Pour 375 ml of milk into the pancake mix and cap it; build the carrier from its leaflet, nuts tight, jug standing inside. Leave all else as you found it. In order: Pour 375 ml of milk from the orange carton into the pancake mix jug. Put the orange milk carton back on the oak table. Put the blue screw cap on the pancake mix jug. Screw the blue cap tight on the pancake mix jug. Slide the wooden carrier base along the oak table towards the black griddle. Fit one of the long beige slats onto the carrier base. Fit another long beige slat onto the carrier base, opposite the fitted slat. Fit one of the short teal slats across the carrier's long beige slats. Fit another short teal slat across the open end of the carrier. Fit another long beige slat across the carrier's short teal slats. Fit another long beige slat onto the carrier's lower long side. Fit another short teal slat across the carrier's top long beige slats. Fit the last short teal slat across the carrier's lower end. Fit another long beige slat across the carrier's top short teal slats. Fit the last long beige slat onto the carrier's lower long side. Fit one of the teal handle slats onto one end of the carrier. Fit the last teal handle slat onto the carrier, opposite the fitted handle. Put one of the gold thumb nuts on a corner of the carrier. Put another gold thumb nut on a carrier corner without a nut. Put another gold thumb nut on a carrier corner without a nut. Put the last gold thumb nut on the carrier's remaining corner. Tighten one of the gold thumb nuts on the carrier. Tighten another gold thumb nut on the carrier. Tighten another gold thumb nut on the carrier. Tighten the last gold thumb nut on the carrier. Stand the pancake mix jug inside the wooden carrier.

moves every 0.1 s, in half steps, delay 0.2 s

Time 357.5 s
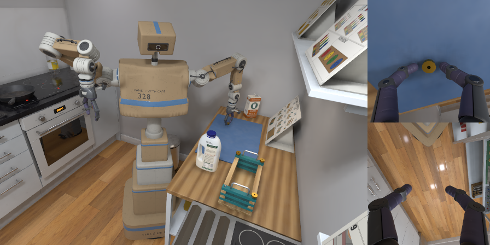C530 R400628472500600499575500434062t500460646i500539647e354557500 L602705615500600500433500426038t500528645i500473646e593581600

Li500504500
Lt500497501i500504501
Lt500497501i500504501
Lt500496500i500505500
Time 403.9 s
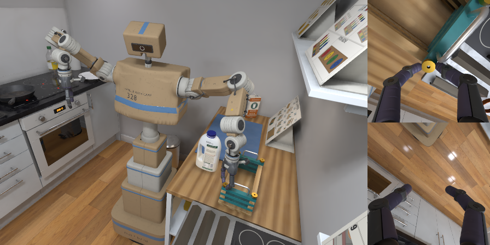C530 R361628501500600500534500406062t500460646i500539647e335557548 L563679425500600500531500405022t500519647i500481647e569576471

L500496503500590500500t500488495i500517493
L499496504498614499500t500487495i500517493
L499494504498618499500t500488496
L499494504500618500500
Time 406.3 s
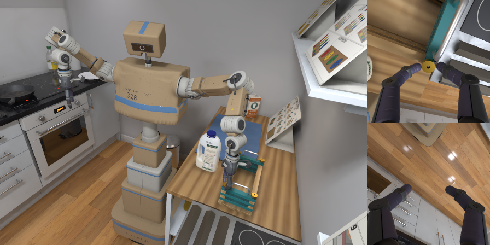C530 R361628501500600500534500406062t500460646i500539647e334557548 L563679425500600500501500400027t500522646i500478646e569575471

L497496503500464500500t500495500i500505500
L497496503500432500500
L499496502500444500500t500495500
L500498503500484500500t500499500i500502500
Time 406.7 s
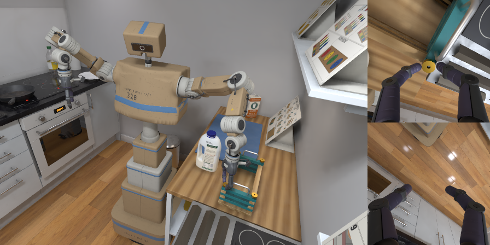C530 R361628501500600500534500406062t500460646i500539647e335557548 L563679425500600500518500402024t500521646i500480647e569576471

L499498504500544500500t500495498i500507498
L499496504498590499500t500491496i500514495
L497496503498614499500t500487495i500518493
L497496503500616500500
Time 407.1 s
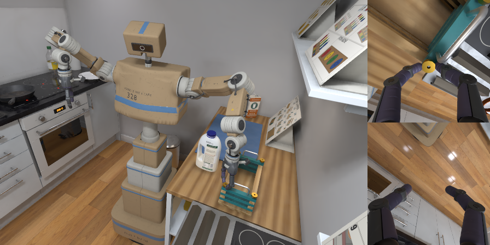C530 R361628501500600500534500406062t500460646i500539647e335557548 L563679425500600500514500401021t500519646i500482647e569576471

L499496502500618500500i500518493
L500496503500618500500
L500494503500616500500
L499494502500610500500e482490493
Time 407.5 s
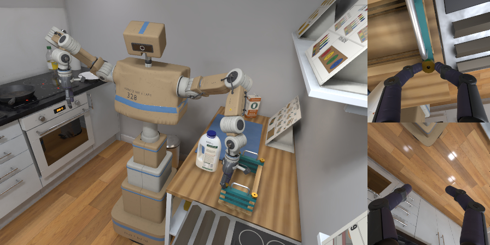C530 R361628501500600500534500406062t500460646i500539647e335557548 L563679425500600500436500423019t500518646i500482646e565572470

L499496502499572502500
hold
hold
hold
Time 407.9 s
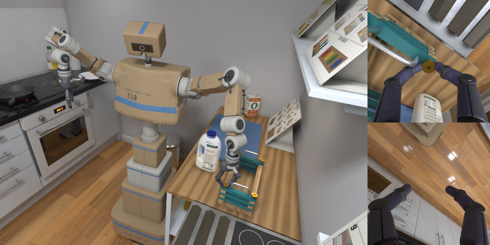C530 R361628501500600500534500406062t500460646i500539647e335557548 L563679425500600500403500475019t500518646i500482646e562570469

hold
L497494503498500499500
Lt500494498i500509497
L499496502500498500500t500501500i500501500
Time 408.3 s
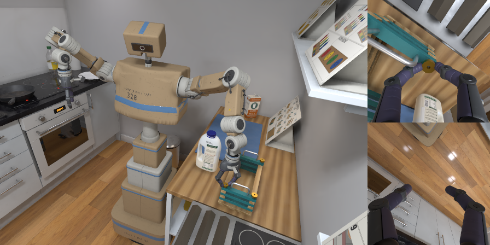C530 R361628501500600500534500406062t500460646i500539647e335557548 L563679425499600500403499475019t500518646i500482646e562570469

L499496502500472500500t500502500i500498500
L500496503500426500500t500504500i500496500
L499496504500390500500
L499496504500378500500
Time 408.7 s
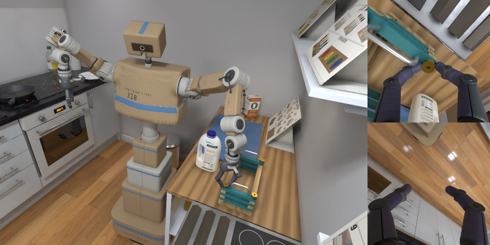C530 R361628501500600500534500406062t500460646i500539647e335557548 L563679425500600500407500462023t500519646i500480647e563570469

L500496503501376498500t500501500
L500498503501376498500t500501500
L499498502500404500500
L497496503500450500500
